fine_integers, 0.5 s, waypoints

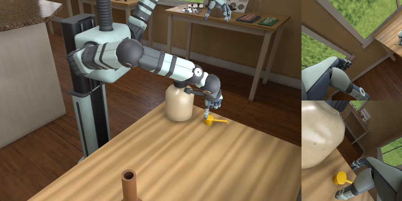R 591 -71 67, 0 0 -100, 13 99 0, 74, tips 13 -4 105, 20 82 105, 5 83 105, -8 34 55. L 506 245 366, 0 0 -100, -100 0 0, 81, tips 13 10 103, 18 -89 104, 3 -89 105, -11 -90 102. Base. Camera 718 -918 641, -36 76 -54, 90 43 0
59143,-7062,6651,-2061,-31346,8,7373,1256,-380,10455,1959,8212,10504,523,8294,10496,-821,3403,5513,50621,24536,36635,22199,-22202,2,8060,1263,1027,10332,1775,-8898,10428,334,-8947,10526,-1056,-9014,10208,0,0,0

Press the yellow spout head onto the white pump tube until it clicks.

59216,-6463,2794,-2068,-31408,-210,5734,1271,417,10464,1954,7108,10504,518,7320,10494,-823,3402,5522,50616,24531,36634,22202,-22206,4,8060,1261,1027,10332,1775,-8898,10428,334,-8947,10526,-1057,-9014,10208,1,-1,3
